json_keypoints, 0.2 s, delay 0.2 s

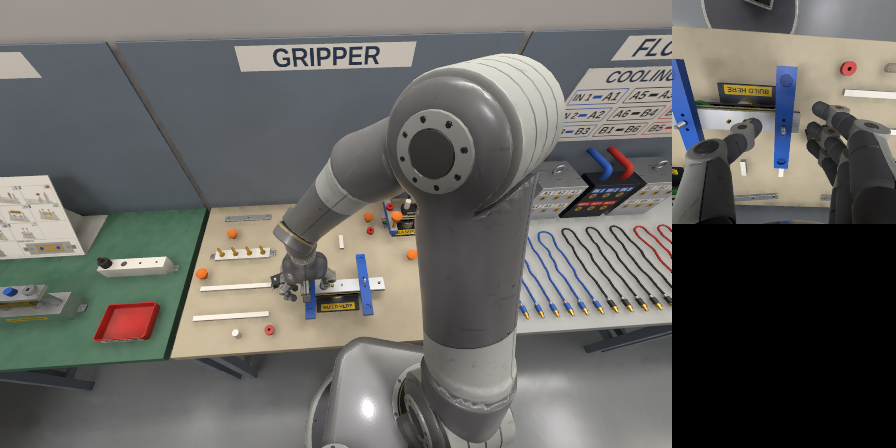R 314 300 996, 1 1 -100, -24 97 1, 62, tips 0 -43 179, 30 46 181, 0 43 181, -30 46 181. Base. Camera 13 169 1726, 59 10 -80, 17 -99 0
{"arm": {"points": [312.9, 298.5, 1116.1, 323.6, 259.8, 995.9, 304.1, 339.3, 996.4], "thumb": [0.0, -42.7, 179.0], "index": [30.3, 46.1, 181.5], "middle": [0.0, 42.5, 181.2], "ring": [-30.3, 46.2, 181.5]}, "base": [0.0, 0.0, 0.000]}

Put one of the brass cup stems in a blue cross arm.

{"arm": {"points": [312.8, 298.5, 1116.2, 334.3, 215.8, 995.6, 293.3, 383.2, 996.7], "thumb": [0.0, -91.8, 176.5], "index": [30.3, 119.1, 161.6], "middle": [0.0, 90.3, 178.4], "ring": [-30.3, 123.5, 157.8]}}
